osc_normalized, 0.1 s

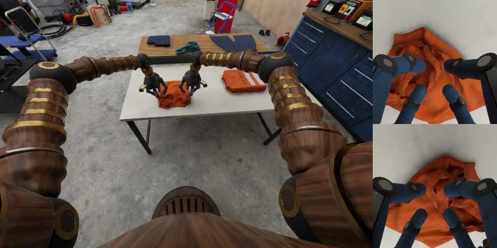R 877 -89 105, 15 16 -98, -8 98 15, 45, tips 0 -32 179, 32 0 179, 0 32 179, -32 0 179. L 873 139 101, 13 -15 -98, -3 99 -16, 45, tips 0 32 179, 32 0 179, 0 -33 179, -32 0 179. Base. Head -5 55. Camera 112 -6 761, 57 -5 -82, -9 -100 0

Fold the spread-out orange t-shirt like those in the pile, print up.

[0.025, 0.015, -0.026, 0.006, -0.002, -0.019, 0.54, 0.000, 0.000, 0.000, 0.000, 0.000, 0.000, 0.000, 0.000, 0.000, 0.000, 0.000, 0.000, 0.020, -0.014, -0.022, -0.007, -0.001, -0.001, 0.54, 0.000, 0.000, 0.000, 0.000, 0.000, 0.000, 0.000, 0.000, 0.000, 0.000, 0.000, 0.000, 0.000, 0.000, 0.000, 0.000, 0.000]
